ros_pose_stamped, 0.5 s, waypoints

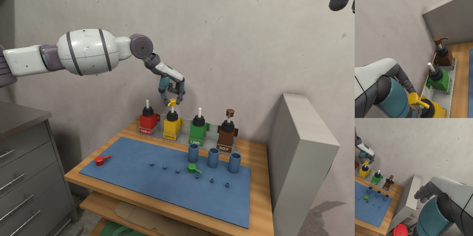R 521 -330 509, 0 0 -100, 100 0 0, 119, tips 21 -14 152, 30 130 154, 6 130 155. L 920 87 178, 1 -1 -100, -77 63 -2, 13, tips 20 -36 153, 23 -82 154, 9 -56 78. Camera 255 -270 472, 80 40 -44, 46 -89 2
right_pose: {position: {x: 0.5207, y: -0.3304, z: 0.5086}, orientation: {x: -0.707, y: -0.707, z: 0.000, w: 0.000}}
right_gripper: {position: 0.1190}
right_thumb: {thumb_x: 0.0213, thumb_y: -0.0136, thumb_z: 0.1519}
right_index: {index_x: 0.0299, index_y: 0.1296, index_z: 0.1536}
right_middle: {middle_x: 0.0058, middle_y: 0.1303, middle_z: 0.1545}
left_pose: {position: {x: 0.9199, y: 0.0867, z: 0.1781}, orientation: {x: -0.428, y: 0.904, z: -0.007, w: 0.003}}
left_gripper: {position: 0.0125}
left_thumb: {thumb_x: 0.0203, thumb_y: -0.0361, thumb_z: 0.1526}
left_index: {index_x: 0.0230, index_y: -0.0821, index_z: 0.1543}
left_middle: {middle_x: 0.0085, middle_y: -0.0558, middle_z: 0.0783}

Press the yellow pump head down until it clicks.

right_pose: {position: {x: 0.5205, y: -0.3303, z: 0.5088}, orientation: {x: -0.707, y: -0.707, z: -0.001, w: 0.001}}
right_thumb: {thumb_x: 0.0212, thumb_y: -0.0135, thumb_z: 0.1519}
right_index: {index_x: 0.0300, index_y: 0.1295, index_z: 0.1536}
left_pose: {position: {x: 0.9199, y: 0.0869, z: 0.1791}, orientation: {x: -0.428, y: 0.904, z: -0.007, w: 0.004}}
left_gripper: {position: 0.0260}
left_thumb: {thumb_x: 0.0213, thumb_y: -0.0267, thumb_z: 0.1532}
left_index: {index_x: 0.0220, index_y: -0.0907, index_z: 0.1544}
left_middle: {middle_x: 0.0085, middle_y: -0.0556, middle_z: 0.0862}
